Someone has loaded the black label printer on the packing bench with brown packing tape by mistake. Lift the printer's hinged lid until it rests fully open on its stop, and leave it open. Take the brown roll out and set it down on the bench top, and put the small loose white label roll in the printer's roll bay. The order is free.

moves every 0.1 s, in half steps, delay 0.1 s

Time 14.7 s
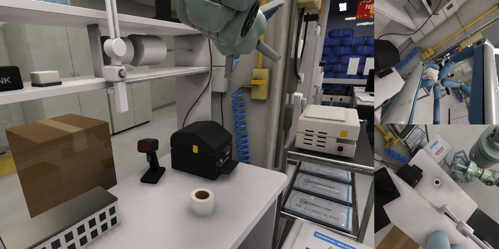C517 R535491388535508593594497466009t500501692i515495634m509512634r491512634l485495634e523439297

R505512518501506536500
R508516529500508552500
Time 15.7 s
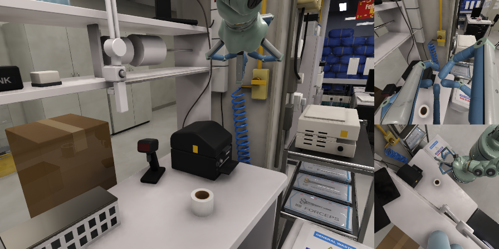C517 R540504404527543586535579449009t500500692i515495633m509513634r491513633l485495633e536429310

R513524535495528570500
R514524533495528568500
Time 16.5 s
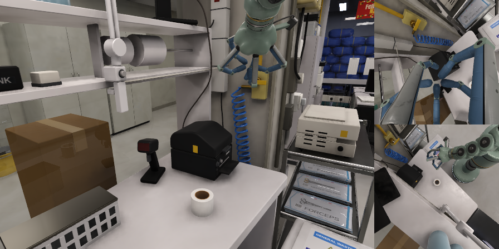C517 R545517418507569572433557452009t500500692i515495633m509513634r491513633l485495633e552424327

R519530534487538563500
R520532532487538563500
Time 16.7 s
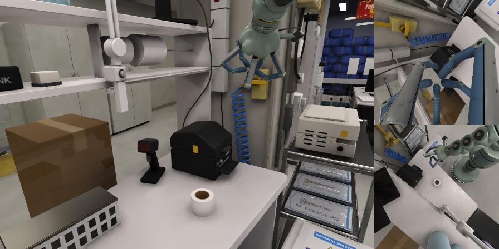C517 R546520421500573569416537461009t500500692i515495633m509513634r491513633l485495633e556424331

R520536530487538563500
R522538528485540563500
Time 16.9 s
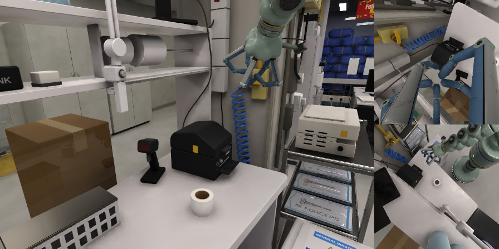C517 R548523424493575566405515473009t500500692i515495633m509513634r491513633l485495633e561425337

R522542526483540563500
R522544526483540563500
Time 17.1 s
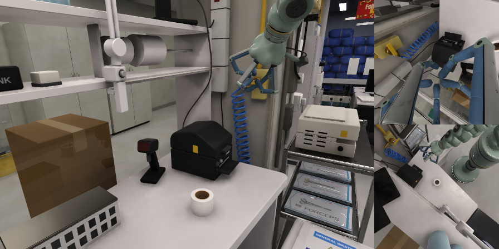C517 R549528427485576563401491488009t500500692i515495633m509513634r491513633l485495633e567427343

R522548522481542561500
R520550522481542563500
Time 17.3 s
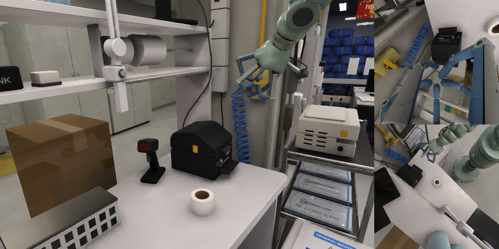C517 R551532430477576561405468504009t500500692i515495633m509513634r491513633l485495633e575430350

R522552522479540563500
R523554520479540561500
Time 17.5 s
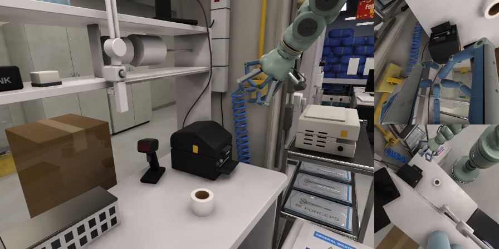C517 R553537432469574560417449521009t500500692i515495633m509513634r491513633l485495633e584434356

R523556518477540558500e609580538
R519552515477540558500e602586528
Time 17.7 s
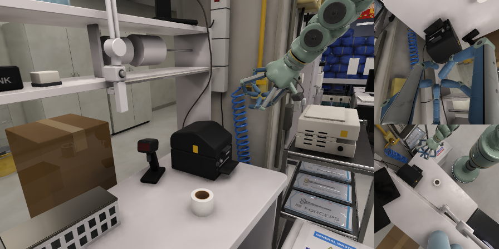C517 R555543434462572559434435537009t500500692i515495633m509513634r491513633l485495633e596441361

R519552515477538558500e595594519
R521552518476536556500
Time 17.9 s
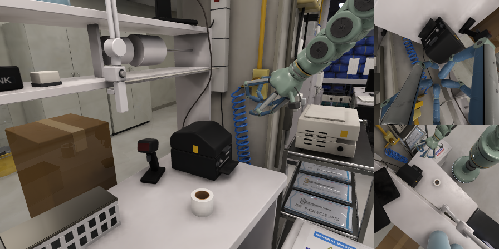C517 R556548436456568559456427552009t500500692i515495633m509513634r491513633l485495633e607450364

R519558517476536556500
R513560517476534554500
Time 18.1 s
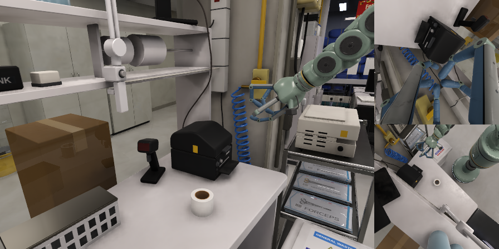C517 R558554438450563559479425563009t500500692i515495633m509513634r491513633l485495633e617461365

R492560521479526544500
R468558530486516527500
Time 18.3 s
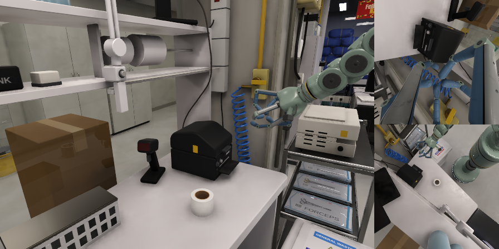C517 R559560440445559559501429571009t500500692i515495633m509513634r491513633l485495633e619468369

R457548533495508514500
R458538525
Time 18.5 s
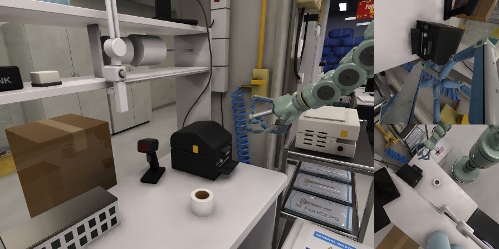C517 R555566443443557559510433574009t500500692i515495633m509513634r491513633l485495633e616474374

R473522518
R485510507
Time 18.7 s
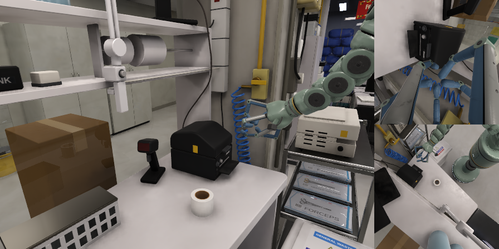C517 R551569446442556560511433574009t500500692i515495633m509513634r491513633l485495633e611479378

hold
hold
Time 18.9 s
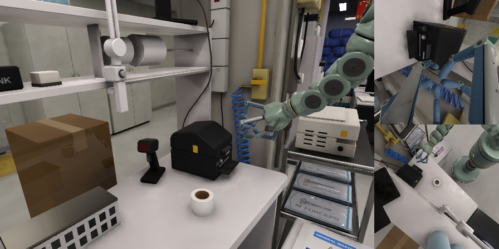C517 R550570446443556560511433573009t500500692i515495633m509513634r491513633l485495633e609480379

hold
R500504500
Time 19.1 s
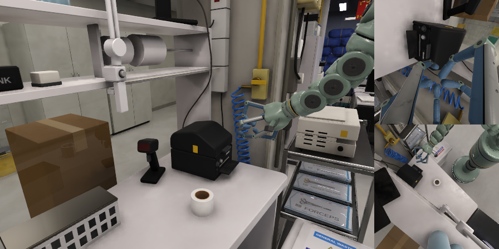C517 R550570446443556560511433573009t500500692i515495633m509513634r491513633l485495633e609480378

R500516500e500514500
R500532500e500530498
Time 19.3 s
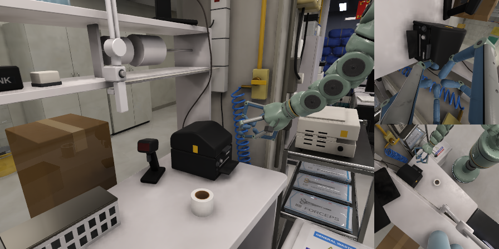C517 R550571446443556560511433573009t500500692i515495633m509513634r491513633l485495633e609480378

R500546500e500544500
R500548500e500548498
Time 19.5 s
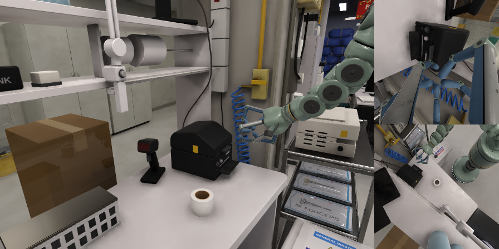C517 R550575446443556560511433573009t500500692i515495633m509513634r491513633l485495633e609483379

R500530500e500530502
R500524500e500524500
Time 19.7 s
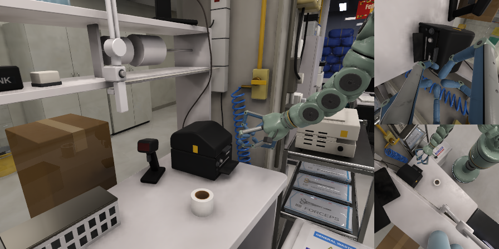C517 R550580446443556560511433573009t500500692i515495633m509513634r491513633l485495633e609489379

R500538500e500536500
R500546500e500544500
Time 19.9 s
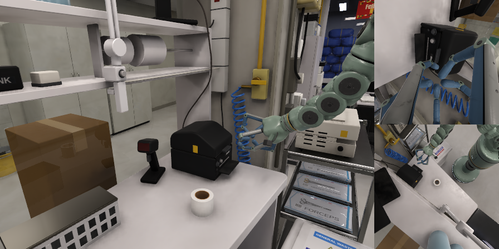C517 R550583446443556560511433573009t500500692i515495633m509513634r491513633l485495633e609491379

R500536500e502536500
Re502520494
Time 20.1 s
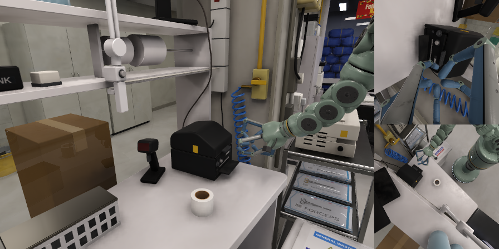C517 R550587446443556560511433573009t500500692i515495633m509513634r491513633l485495633e609496379

R500506500
hold
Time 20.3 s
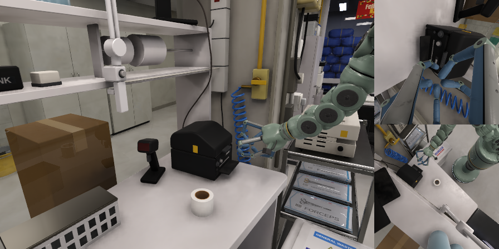C517 R550588446443556560511433573009t500500692i515495633m509513634r491513633l485495633e609498378

Re498498506
R500512502e498510504
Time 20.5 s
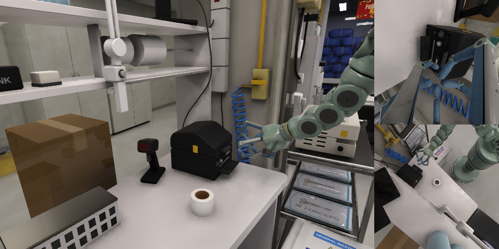C517 R550589446443556560511433573009t500500692i515495633m509513634r491513633l485495633e609499378

R500526500e500524500
R500522500e502524496
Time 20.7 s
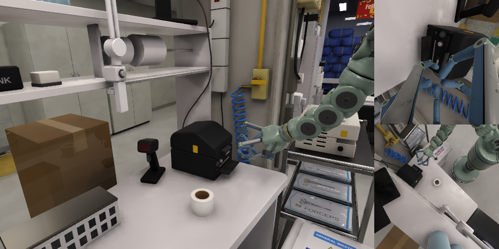C517 R550591446443556560511433573009t500500692i515495633m509513634r491513633l485495633e609499379

hold
Re502500498
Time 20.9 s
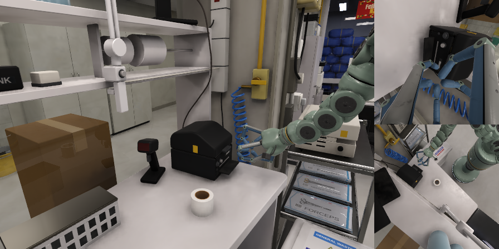C517 R550592446443556560511433573009t500500692i515495633m509513634r491513633l485495633e609502378

hold
hold
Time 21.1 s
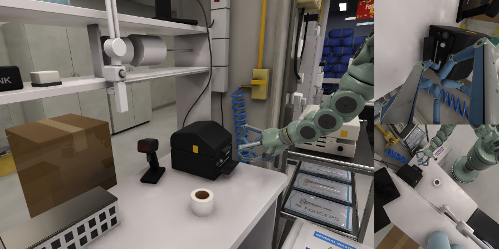C517 R550593446443556560511433573009t500500692i515495633m509513634r491513633l485495633e609502378

hold
R487508507500502500500
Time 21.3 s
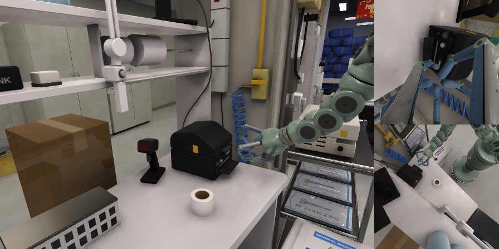C517 R550592446443556560511433573009t500500692i515495633m509513634r491513633l485495633e609502378

R473512516
R462510521
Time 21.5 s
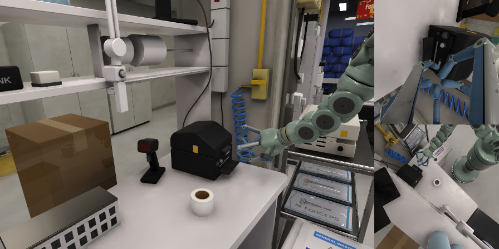C517 R548593447443556560512433573009t500500692i515495633m509513634r491513633l485495633e608503379

R464504523
R466500521
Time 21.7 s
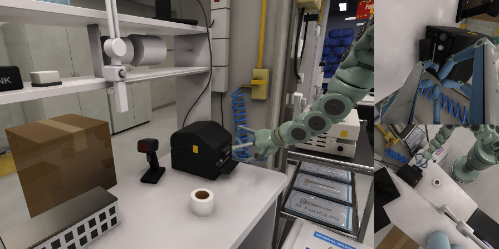C517 R544594450443556560512433573009t500500692i515495633m509513634r491513633l485495633e604504381

R470492520
R483474513
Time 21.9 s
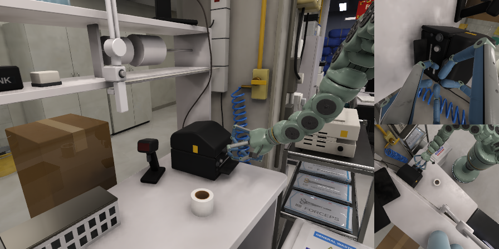C517 R541594452443556560512433573009t500500692i515495633m509513634r491513633l485495633e599504382

R490452505498502498500
R490426505
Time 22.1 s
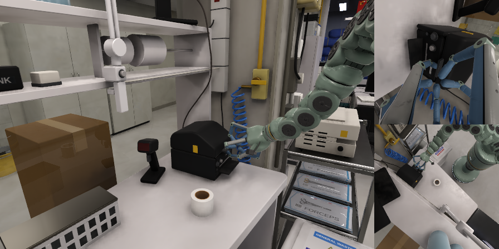C517 R539591453444557560512433574011t500496693i515495633m509513634r491513633l485495633e597502383

R481404509498500498500t500504498
R477400516496498498500t500504498
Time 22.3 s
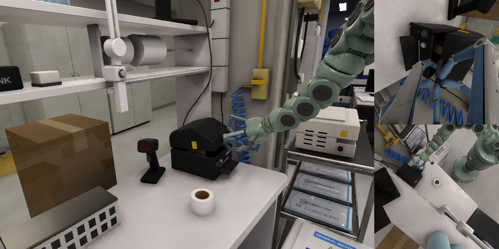C517 R538582454444557560512434574010t500498693i515495633m509513634r491513633l485495633e596496381

R468398522496498496500t500504498
R460402527
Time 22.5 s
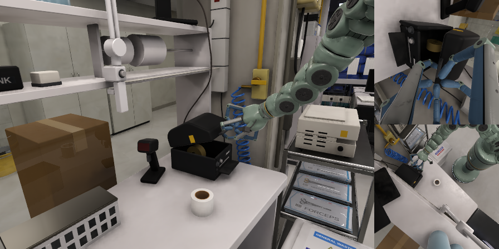C517 R535572455445559559510435575010t500498692i515495633m509513634r491513633l485495633e593486380

R451406532498500498500t500504498
R445416536496502498500
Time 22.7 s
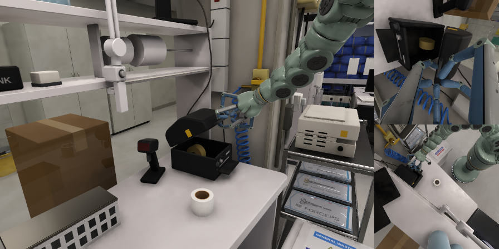C517 R531562458446560558509435575010t500498692i515495633m509513634r491513633l485495633e586477379

R441424538496502498500t500505498
R443440536
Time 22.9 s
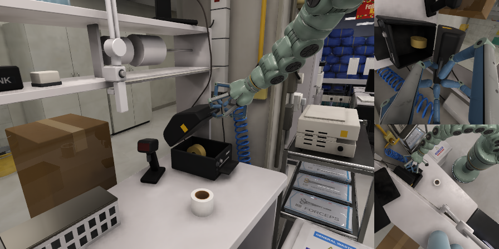C517 R525553462447562557508436577009t500499692i515495633m509513634r491513633l485495633e577471378

R445450536498502500500
R452462530
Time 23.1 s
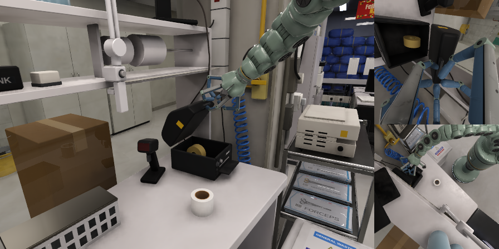C517 R519548466448563557507437577009t500500691i515495633m509513634r491513633l485495633e571470377

R460470525500500502500
R470478520500500502500
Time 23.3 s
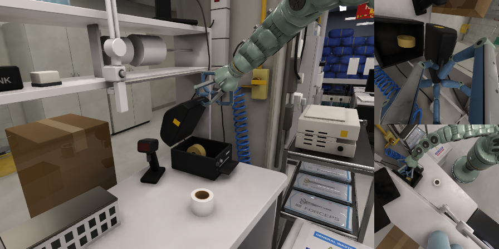C517 R514545468448564556507438578009t500501691i515495633m509513634r491513633l485495633e567470378

R475484516500500502500
R479490512
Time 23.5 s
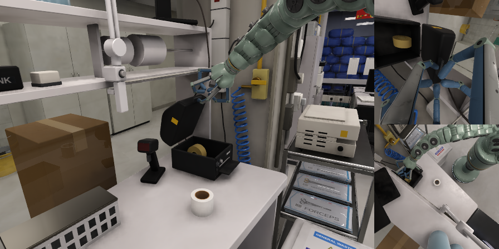C517 R511542470448565556507438578009t500501691i515495633m509513634r491513633l485495633e566471379

R483492513
R489496507t500502499
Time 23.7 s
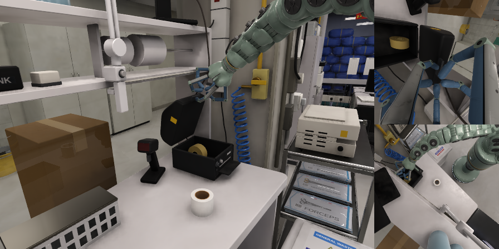C517 R510541471448565556507438578009t500501691i515495633m509512633r491513633l485495633e566472380

Rt500502499
R492500503
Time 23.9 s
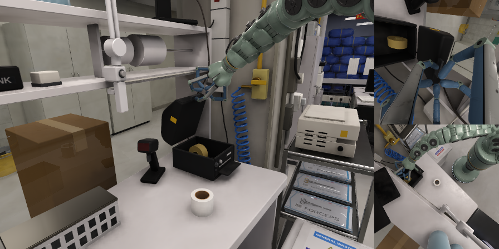C517 R510541471447564557508437578007t500500691i515495633m508511632r491513633l485495633e566472380

Rm502502501
hold
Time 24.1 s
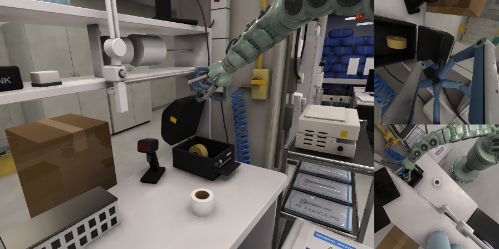C517 R510541472447563557508437577008t500500691i515495633m508511632r491513633l485495633e566472380

R498502500m502503501
R506506494
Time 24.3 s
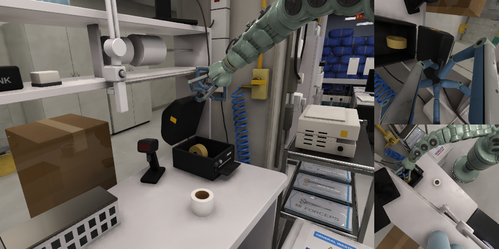C517 R510541472447563557508437577008t500500691i515495633m508512632r491513633l485495633e566472380

R521510484
R538516477498500498500t500503500m500500501
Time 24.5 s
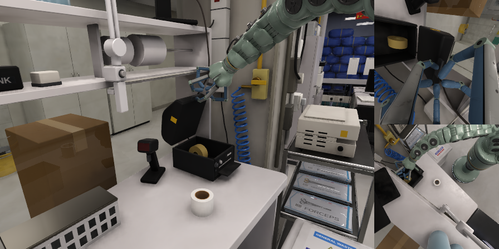C517 R510541471447564557508437578011t500502690i515495633m510514633r491513633l485495633e566472380

R559534468498496498500t500498501m499499500
R569558463496492498500
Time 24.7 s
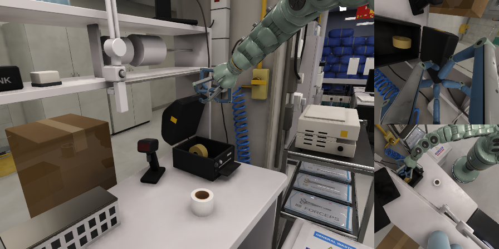C517 R515543468447564556507438578011t500503691i515495633m510514634r491513633l485495633e567470378

R567572467496490496500
R558574472496488496500
